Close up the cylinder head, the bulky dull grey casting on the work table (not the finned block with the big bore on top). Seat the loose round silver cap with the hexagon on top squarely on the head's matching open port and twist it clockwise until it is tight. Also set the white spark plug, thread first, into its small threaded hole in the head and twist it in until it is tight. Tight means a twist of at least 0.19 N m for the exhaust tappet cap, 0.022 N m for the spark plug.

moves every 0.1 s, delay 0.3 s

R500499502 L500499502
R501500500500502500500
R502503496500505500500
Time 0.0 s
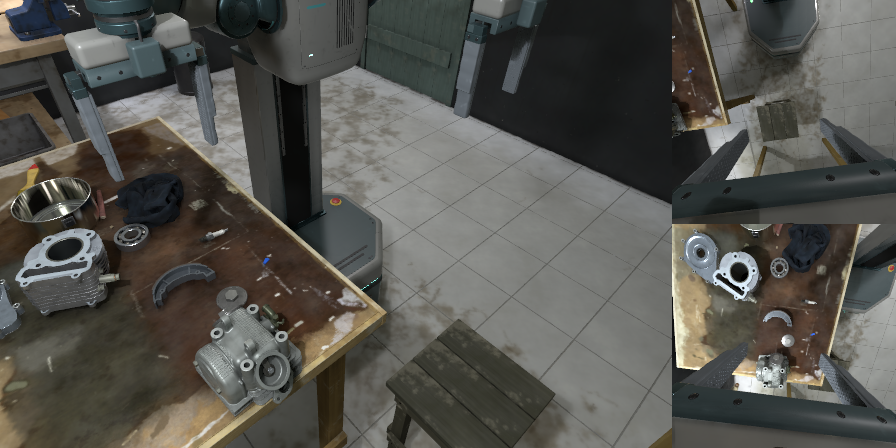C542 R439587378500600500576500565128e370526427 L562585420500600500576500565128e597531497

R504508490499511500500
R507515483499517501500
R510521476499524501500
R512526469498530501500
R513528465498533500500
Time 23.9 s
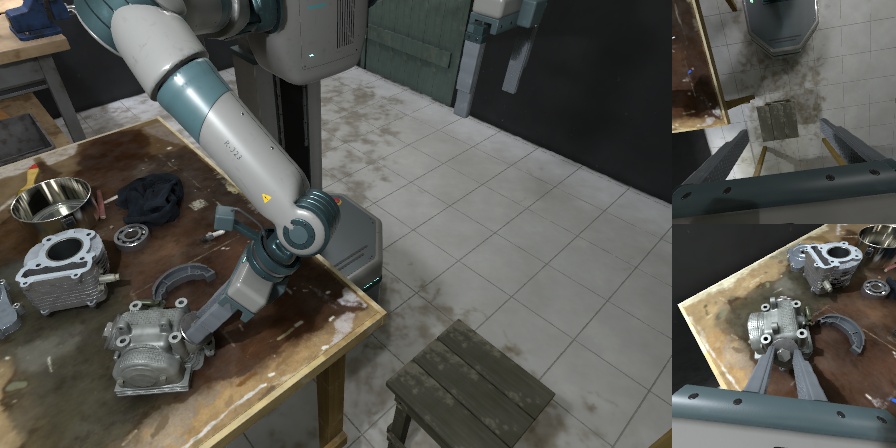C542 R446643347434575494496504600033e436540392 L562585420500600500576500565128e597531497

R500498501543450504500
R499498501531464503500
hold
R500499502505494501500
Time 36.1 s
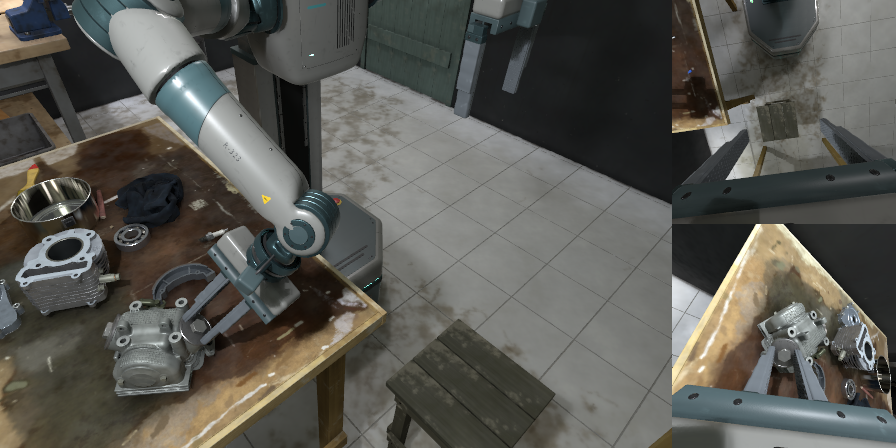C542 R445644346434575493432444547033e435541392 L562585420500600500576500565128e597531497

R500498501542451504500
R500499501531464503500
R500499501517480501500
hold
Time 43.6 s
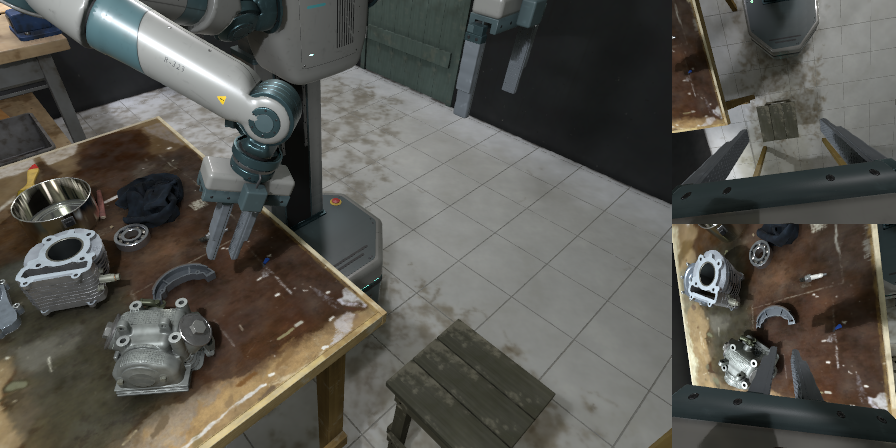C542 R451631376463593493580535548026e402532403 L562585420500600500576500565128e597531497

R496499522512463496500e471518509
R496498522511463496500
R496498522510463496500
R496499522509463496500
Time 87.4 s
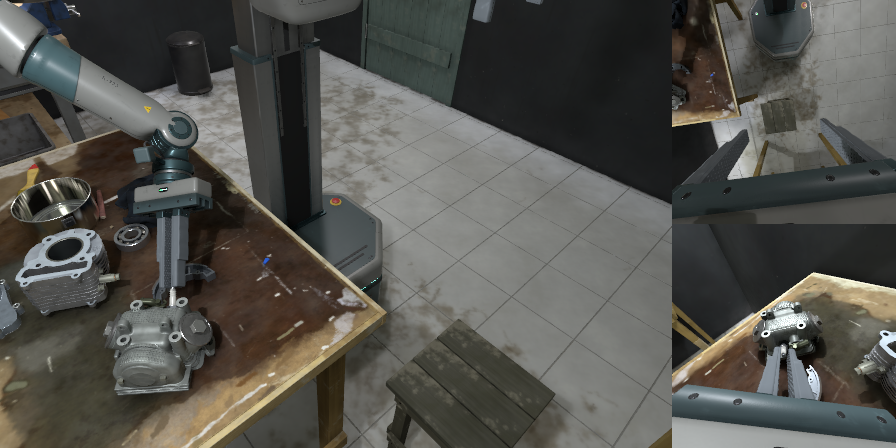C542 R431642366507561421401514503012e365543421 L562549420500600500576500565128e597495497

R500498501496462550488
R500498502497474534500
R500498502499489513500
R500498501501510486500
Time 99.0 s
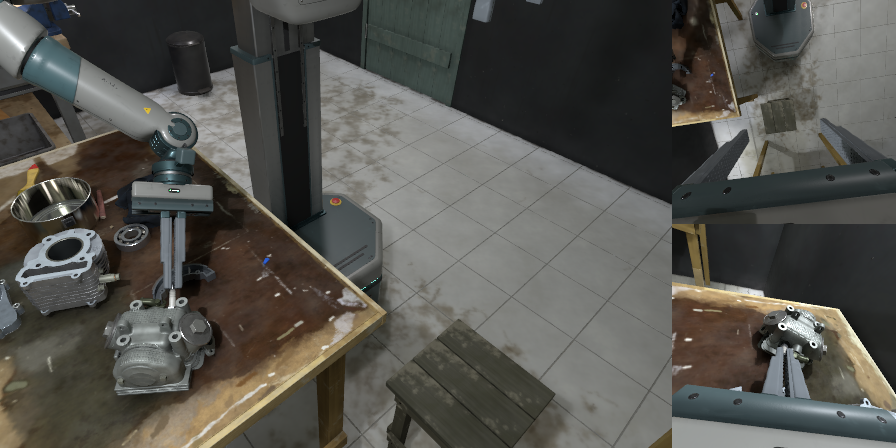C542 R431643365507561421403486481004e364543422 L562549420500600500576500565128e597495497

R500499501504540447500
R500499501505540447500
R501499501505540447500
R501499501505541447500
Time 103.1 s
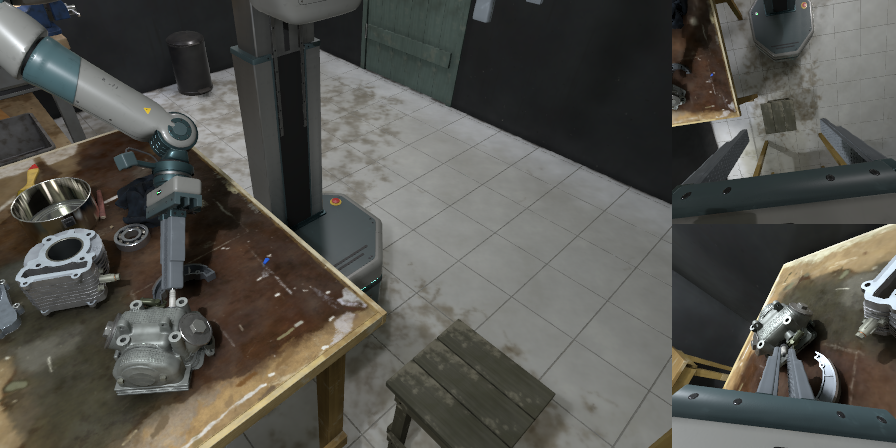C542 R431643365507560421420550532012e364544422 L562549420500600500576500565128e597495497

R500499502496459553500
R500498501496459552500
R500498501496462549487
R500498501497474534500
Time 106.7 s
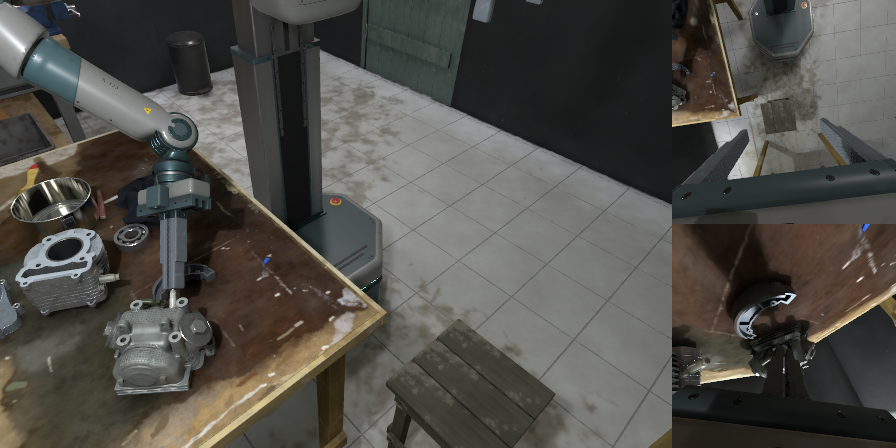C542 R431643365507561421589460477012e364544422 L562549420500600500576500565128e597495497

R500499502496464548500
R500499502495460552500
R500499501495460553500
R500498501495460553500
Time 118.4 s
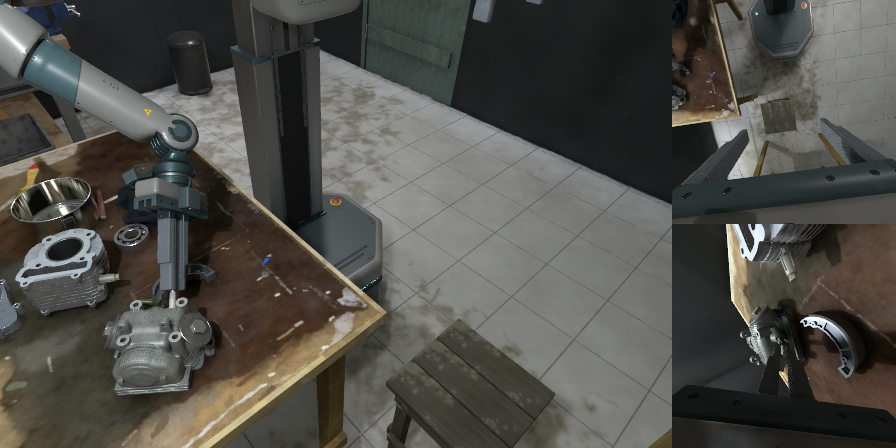C542 R431643365507561421528575560012e364544422 L562549420500600500576500565128e597495497

R500498501495460553500
R500498502495460553500
R500499502496460553500
R500499501496460553500
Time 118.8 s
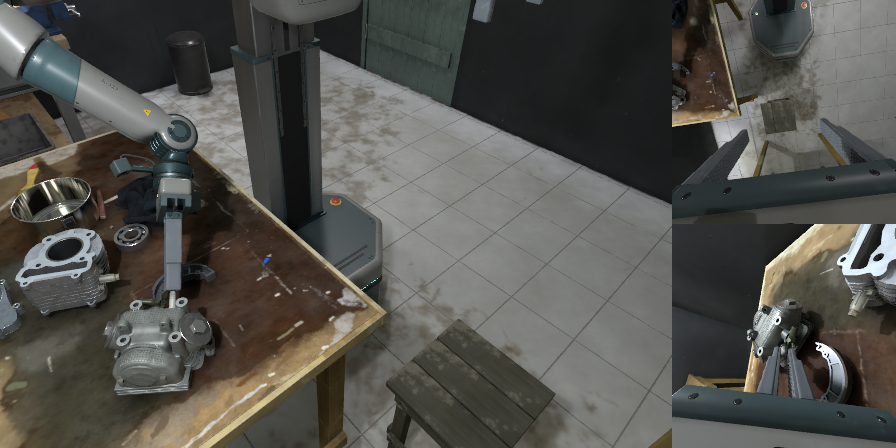C542 R431643365507560421441567546012e364544422 L562549420500600500576500565128e597495497

R500499501496460553500
R500498501495459552500
R500498501495459552500
R500498501495459553500
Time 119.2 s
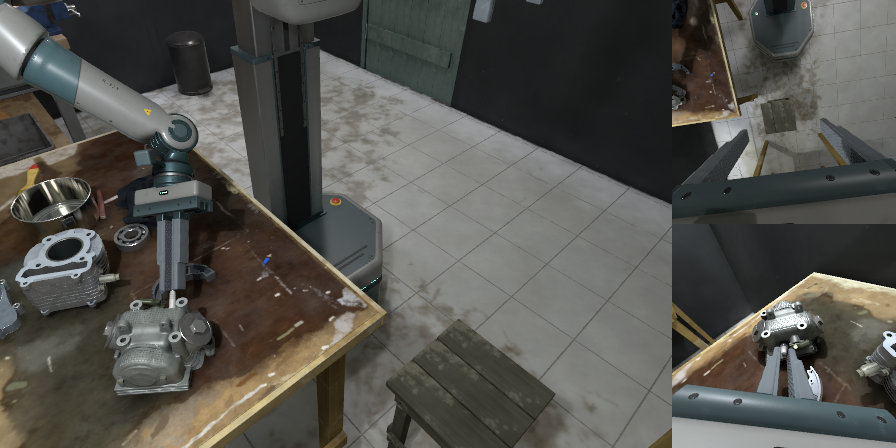C542 R431643365507561421401514503012e365544422 L562549420500600500576500565128e597495497

R500499501496462550487
R500499501497474535500
R500499501499490514500
R500499501501511486500
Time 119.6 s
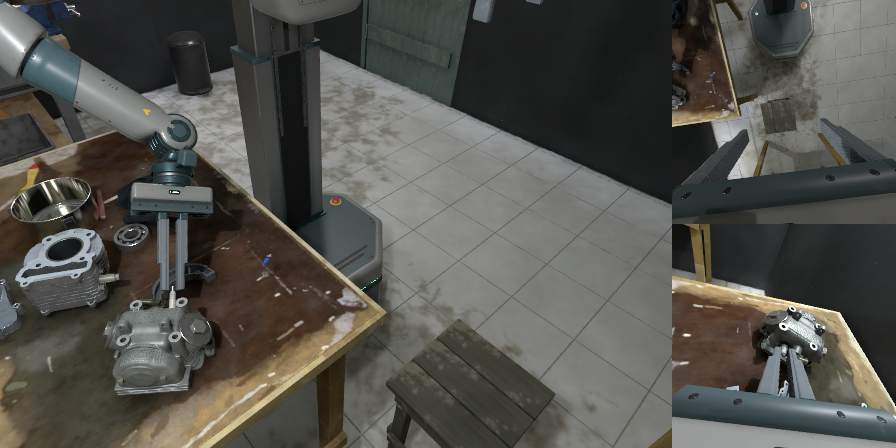C542 R431643365507560421422454458005e365544421 L562549420500600500576500565128e597495497

R500499501503527465500
R500499501504537452500
R500499501504540448500
R500499501504540447500
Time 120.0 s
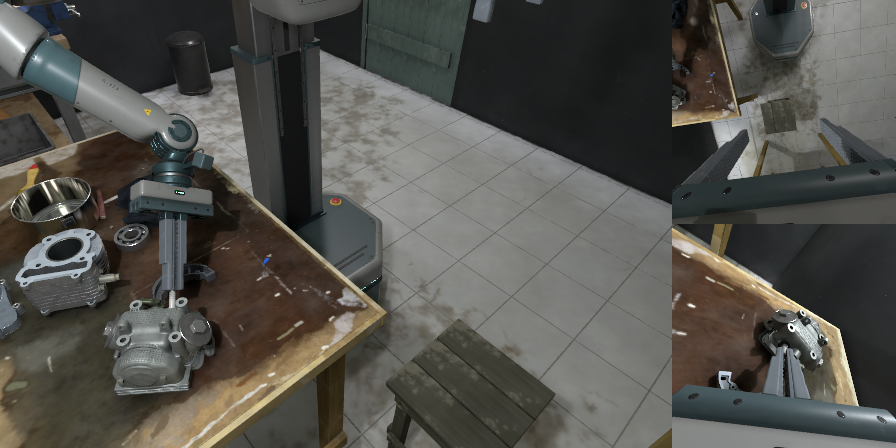C542 R431643365507560421419457460004e365544422 L562549420500600500576500565128e597495497

R500499501504540447500
R500499501504540447500
R500499501505540447500
R501499501505540447500
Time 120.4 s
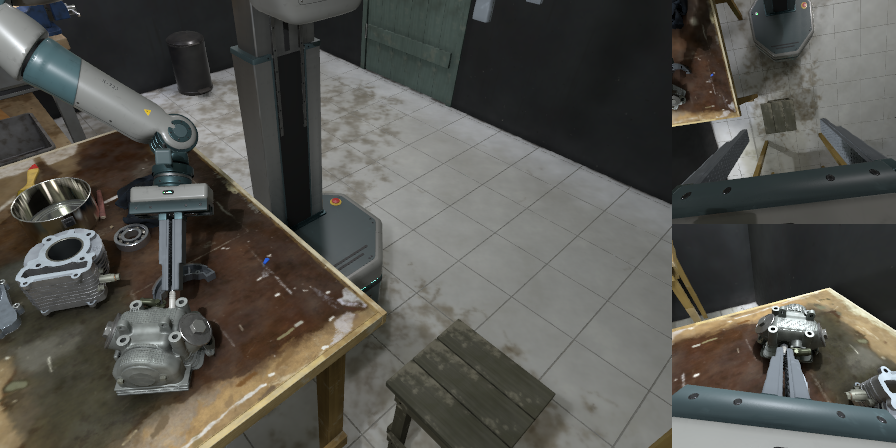C542 R431643365507560421402518505004e364544422 L562549420500600500576500565128e597495497

R501499501505540447500
R501499501504541447500
R501499501504540447500
R501499501504540447500
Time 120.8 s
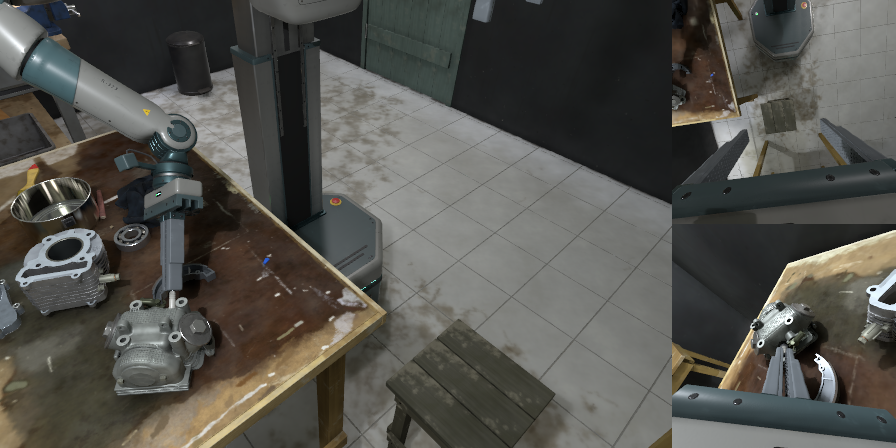C542 R431643365507561421445569547004e364544422 L562549420500600500576500565128e597495497

R501499501505540447500
R501499501505540447500
R501498501505540447500
R501498500504540447500
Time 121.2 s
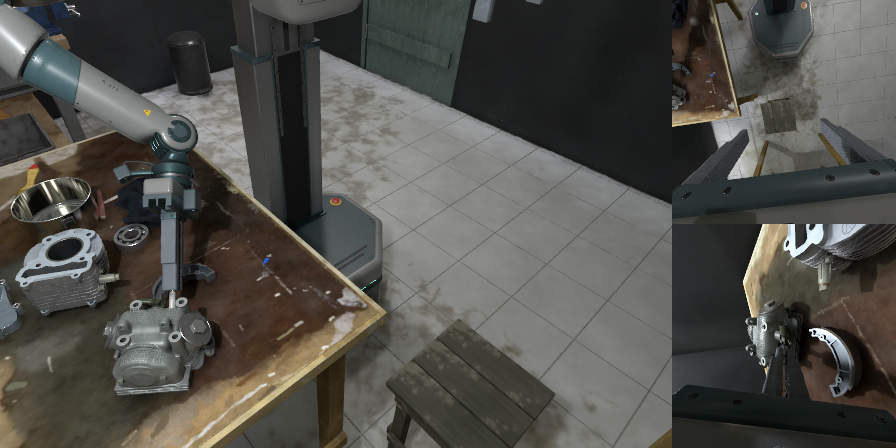C542 R430643365507560420513579561004e364544422 L562549420500600500576500565128e597495497

R501498500504540447500
R501498500504540447500
R500498500504540447500
R500498500504540447500
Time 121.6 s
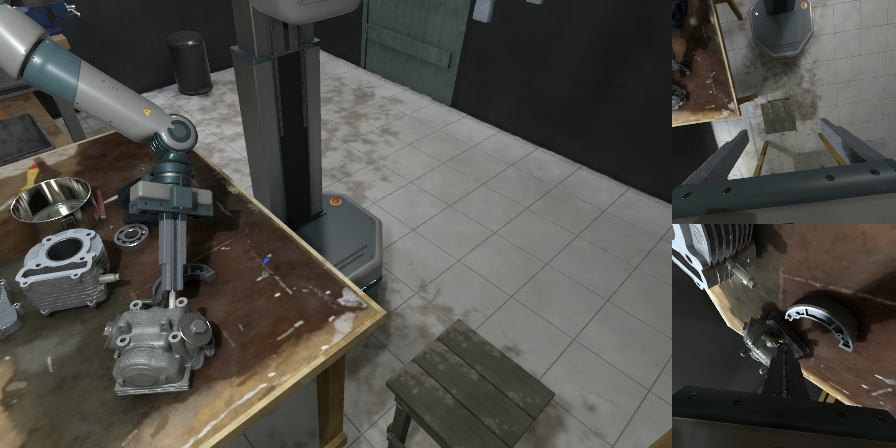C542 R431643365507560421580544540004e364544422 L562549420500600500576500565128e597495497

R500498500504538450500
R500498500503527465500
R500498500501514482500
hold
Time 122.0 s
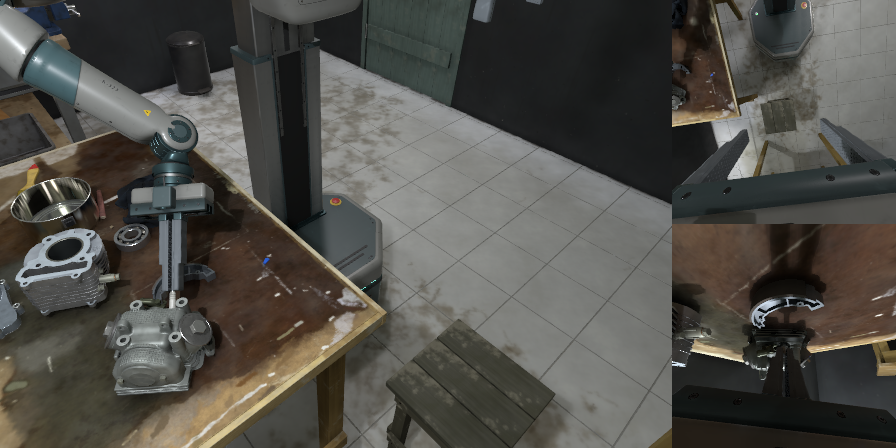C542 R431643365507560421598482495004e364545422 L562549420500600500576500565128e597495497

hold
hold
R500498501500499501510
R500497501499497504508
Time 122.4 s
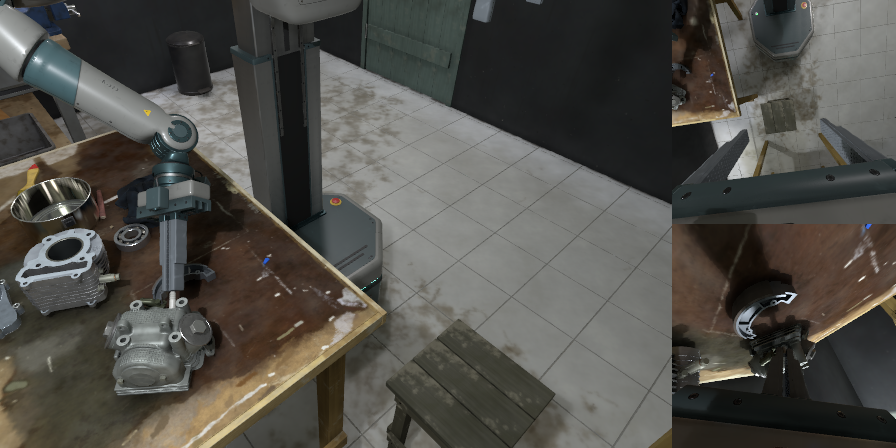C542 R431643365507561421589460477004e364545422 L562549420500600500576500565128e597495497

R500498502498485519500
R500498502497473536500
R500499502496463548500
R500499502496460552500
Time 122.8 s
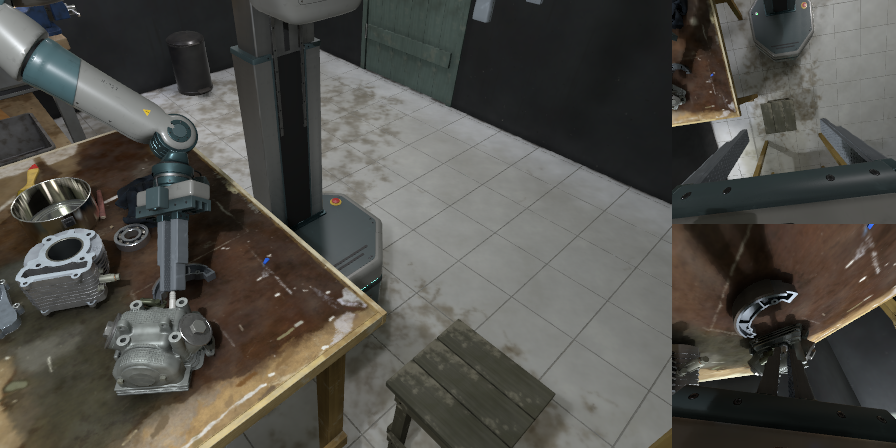C542 R431643365507560421592466482012e364544422 L562549420500600500576500565128e597495497

R499499502495460553500
R499498501495460553500
R500498501495460553500
R500498501495460553500
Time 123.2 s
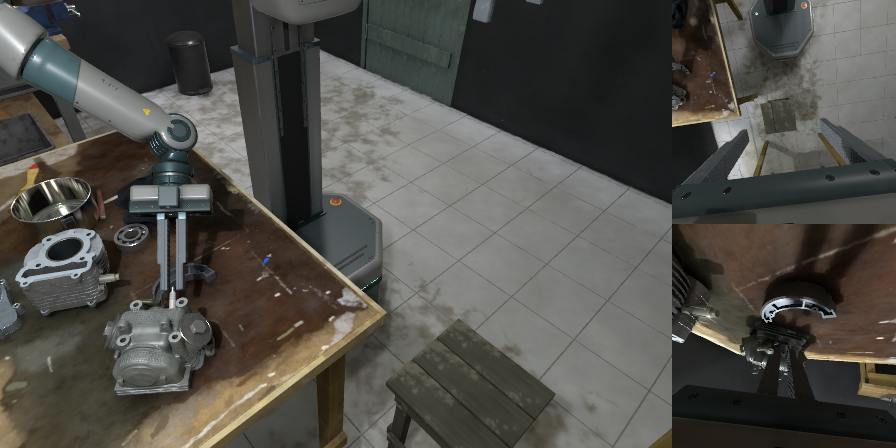C542 R431643365507561421593525527012e364544422 L562549420500600500576500565128e597495497

R500499502495460553500
R500499502496460553500
R500499501496460553500
R500499501496460553500
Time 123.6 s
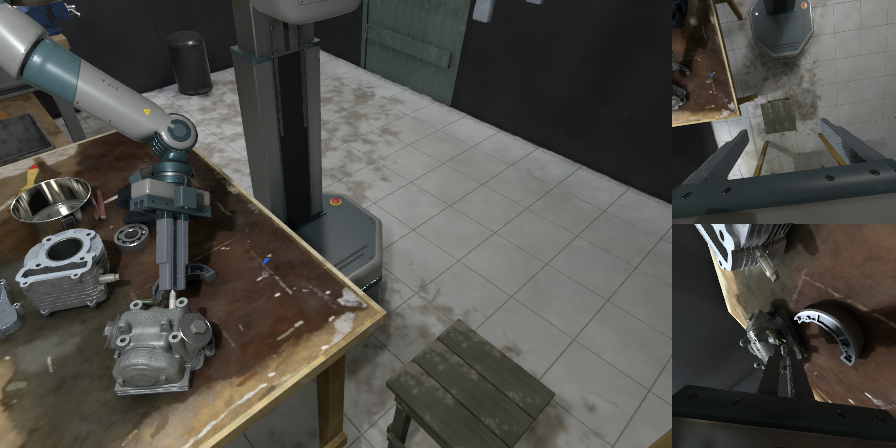C542 R431643365507560421538572558012e364544422 L562549420500600500576500565128e597495497

R500499501495459553500
R500499501495459553500
R500498501495459553500
R500498501495460553500
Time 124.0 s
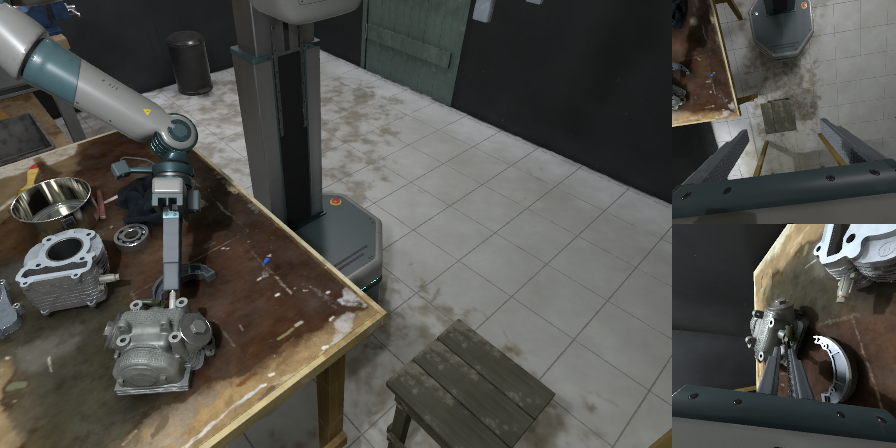C542 R431643365507561421459574553012e364544422 L562549420500600500576500565128e597495497

R500498501495460553500
R501499501496460553500
R500499501496460553500
R500499502496460553500
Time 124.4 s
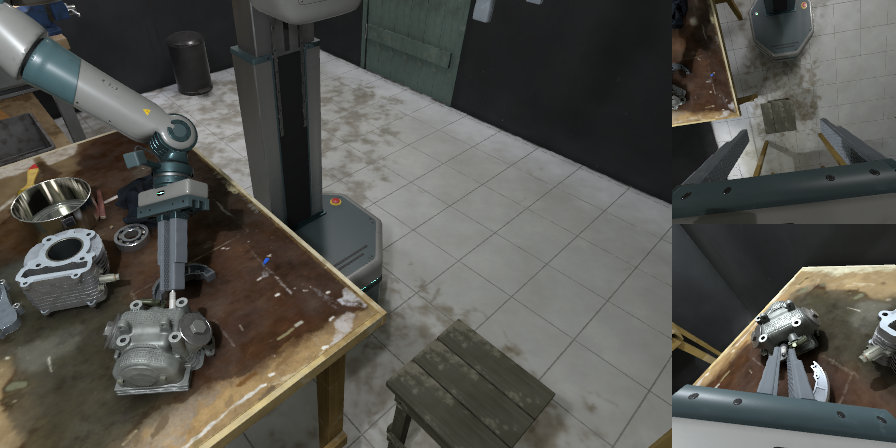C542 R431643365507560421406530515012e364544422 L562549420500600500576500565128e597495497

R500498502495459553500
R501498501496461550487
R500498501497473534500
R500499501499490514500
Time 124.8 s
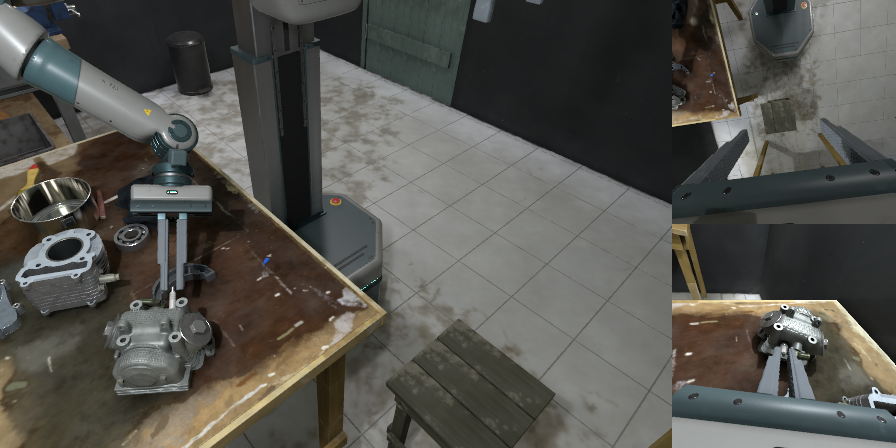C542 R431643365507561421411467467012e364544422 L562549420500600500576500565128e597495497

R500499501501511486500
R500499501503527465500
R500499501504536452500
R500499501504539448500
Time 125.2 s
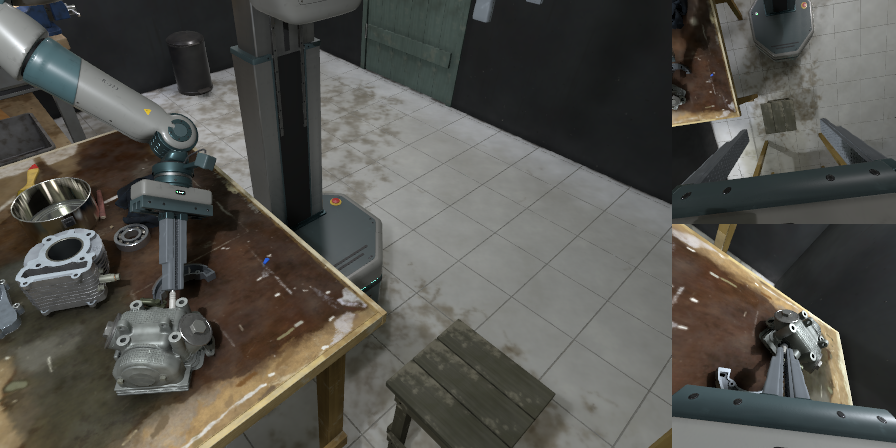C542 R431643365507561421430447453004e364544422 L562549420500600500576500565128e597495497

R500499501504540447500
R500499501504540447500
R500499501505541447500
R500499501505540447500
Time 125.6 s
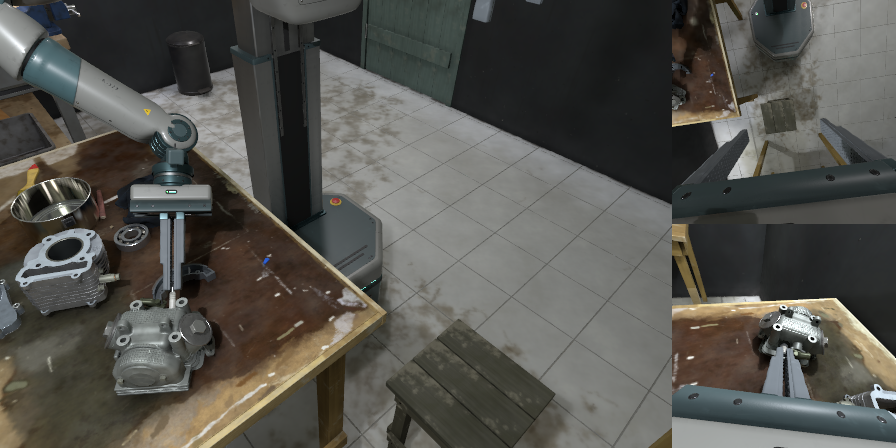C542 R431643365507560421400502492004e364544422 L562549420500600500576500565128e597495497

R500499501505540447500
R500499501504540447500
R500499501504541447500
R500499501505541447500
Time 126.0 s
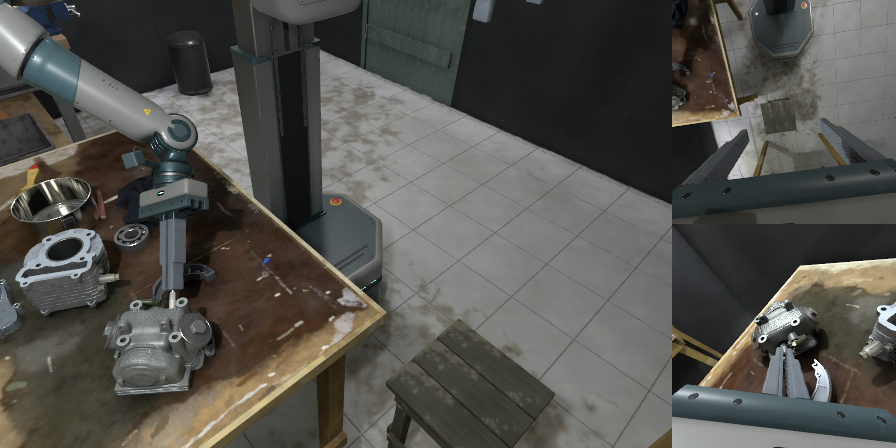C542 R431643365507560421429559539004e364544422 L562549420500600500576500565128e597495497

R500499501505540447500
R500499501505540447500
R500499500504540447500
R500499500505541447500e502500498
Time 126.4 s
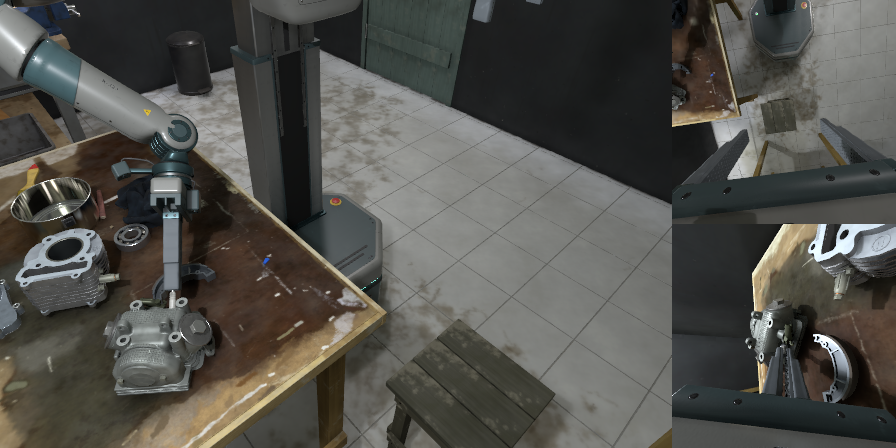C542 R431643365507560421503579561004e364544422 L562549420500600500576500565128e597495497

R500499500505540447500
R500499500505540447500
R500499500504540448500
R500499500504541448500
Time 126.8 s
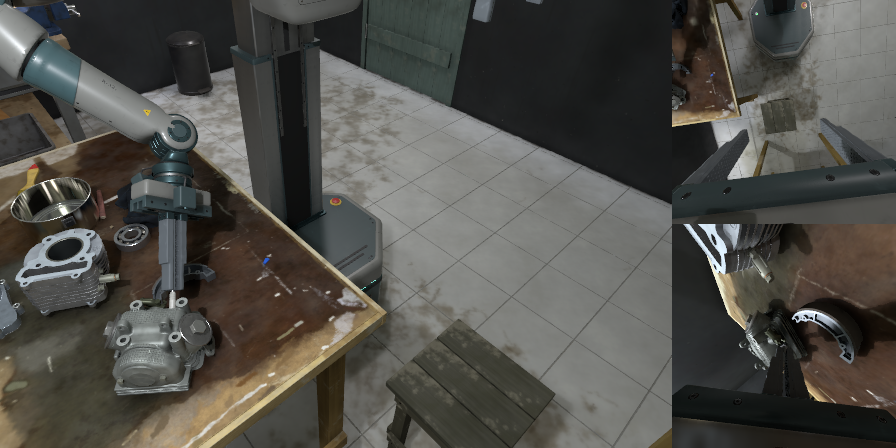C542 R431643365507561421574550545004e364544422 L562549420500600500576500565128e597495497

R500499500504541447500
R500499500504538450500
R500499500503526465500
R500499500501513482500
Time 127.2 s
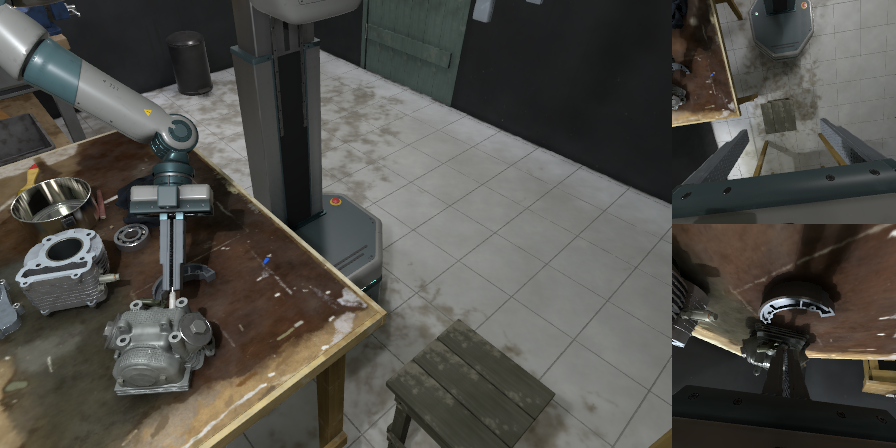C542 R431643365507560421599490500004e364544422 L562549420500600500576500565128e597495497

hold
R500499500500501499500
hold
hold
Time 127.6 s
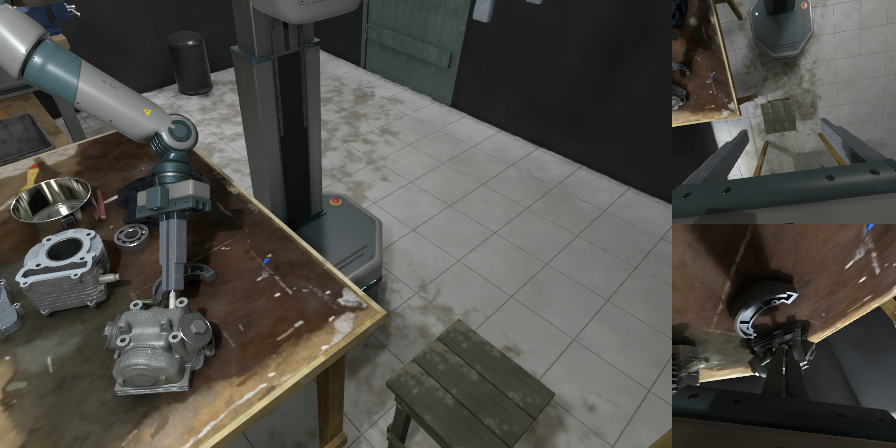C542 R431643365507560421589460477004e364544422 L562549420500600500576500565128e597495497

R500499500500499501510
R500499500499496505508
R500499501498485520500
R500498502497472536500
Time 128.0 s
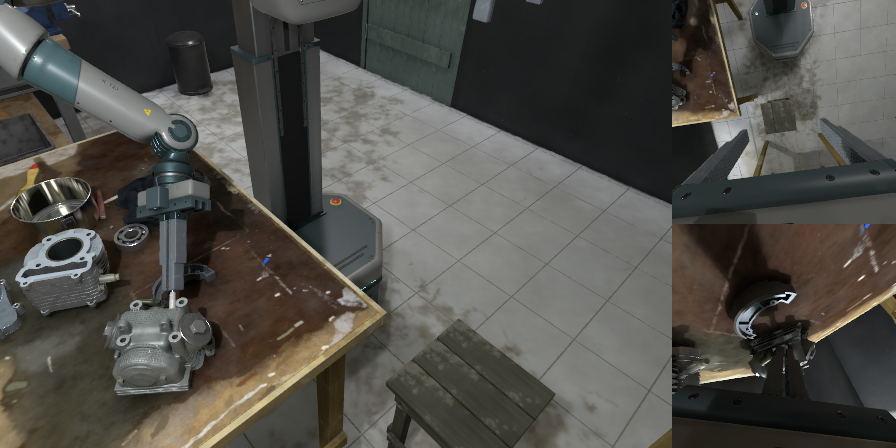C542 R431643365507561421589460477004e364544422 L562549420500600500576500565128e597495497

R500498502496463548500
R500498501496460552500
R500499501495460553500
R500499501495460553500
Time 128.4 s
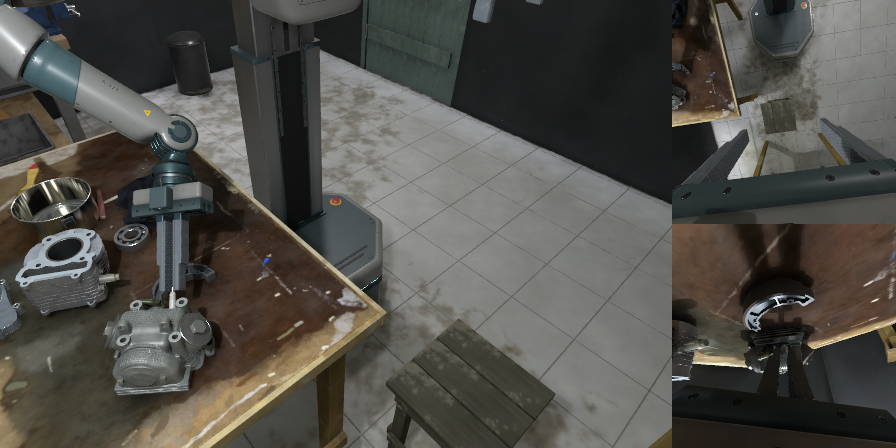C542 R431643364507561421600493504012e364544422 L562549420500600500576500565128e597495497

R500499501495460553500
R500498501495460553500
R500498502496460553500
R500498502496460553500
